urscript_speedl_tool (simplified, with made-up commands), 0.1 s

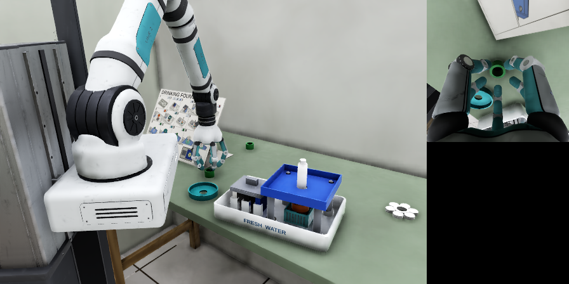R -35 458 1047, 0 100 0, 84 0 -54, 49, tips 0 -32 146, 31 -10 146, 19 26 147, -19 26 146, -31 -10 147. Base. Camera 506, -1 34 94, 100 4 0

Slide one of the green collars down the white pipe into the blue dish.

speedl(in_tool([0.001, 0.003, 0.034, 0.00, 0.00, 0.00]), a=5)
rq_move(176)
set_thumb([0.000, 0.000, 0.000])
set_index([0.000, 0.000, 0.000])
set_middle([0.000, 0.000, 0.000])
set_ring([0.000, 0.000, 0.000])
set_little([0.000, 0.000, 0.000])
set_base([0.000, 0.000, 0.00])
